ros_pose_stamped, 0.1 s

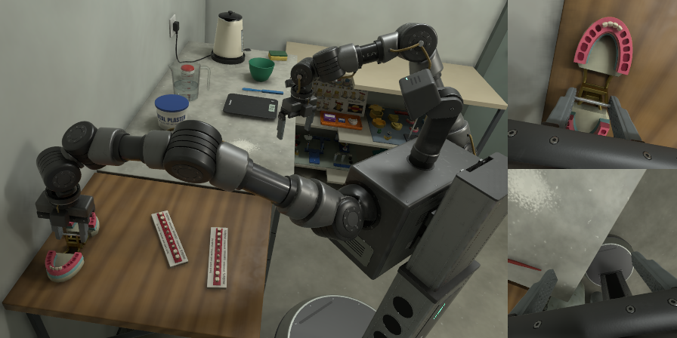R 453 61 121, 0 0 -100, 0 -100 0, 110. L 422 783 45, 5 5 -100, -59 -81 -7, 48. Base. Camera -297 838 774, 61 -51 -61, -58 -81 10
right_pose: {position: {x: 0.4532, y: 0.0606, z: 0.1205}, orientation: {x: 1.000, y: 0.000, z: 0.000, w: 0.000}}
right_gripper: {position: 0.1100}
left_pose: {position: {x: 0.4220, y: 0.7828, z: 0.0454}, orientation: {x: -0.950, y: 0.310, z: -0.015, w: 0.032}}
left_gripper: {position: 0.0475}
base: {forward: 0.0000, left: 0.0000, turn_left: 0.000}

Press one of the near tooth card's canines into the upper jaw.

right_pose: {position: {x: 0.4528, y: 0.0603, z: 0.1208}, orientation: {x: 1.000, y: 0.000, z: 0.000, w: 0.000}}
left_pose: {position: {x: 0.4119, y: 0.7708, z: 0.0460}, orientation: {x: -0.950, y: 0.310, z: -0.015, w: 0.030}}
left_gripper: {position: 0.0439}
